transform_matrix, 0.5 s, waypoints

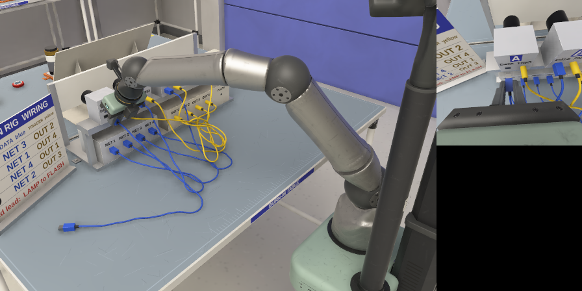R 663 308 174, 61 1 -79, 1 -100 0, 15. Base. Camera -270 861 752, 58 -60 -54, -73 -68 -2
matrix: 0.790 0.006 0.613 0.663 0.003 -1.000 0.005 0.308 0.613 -0.002 -0.790 0.174; gripper: 0.015
base: 0.000 0.000 0.000

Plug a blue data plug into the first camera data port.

matrix: 0.801 0.007 0.598 0.679 0.004 -1.000 0.005 0.308 0.598 -0.001 -0.801 0.174; gripper: 0.000
